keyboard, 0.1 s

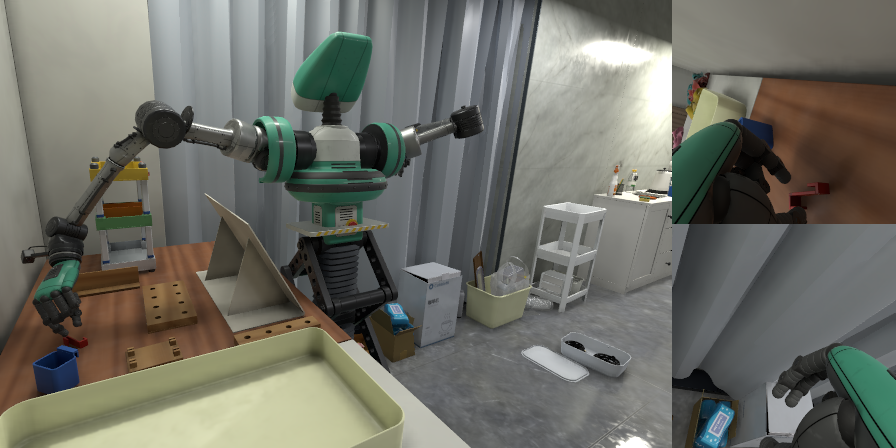R 301 183 1704, 0 100 1, -11 -1 99, 36, tips 15 21 124, 24 73 126, 6 73 126, -10 40 66, -21 39 60. L -560 436 714, 37 93 -4, -1 4 100, 13, tips 15 -27 124, 15 -67 126, 6 -43 74, -10 -40 66, -21 -39 60. Base. Camera 479, 1 25 97, 100 -4 0

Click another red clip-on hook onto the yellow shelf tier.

R> x1 L> a1 e3 l3
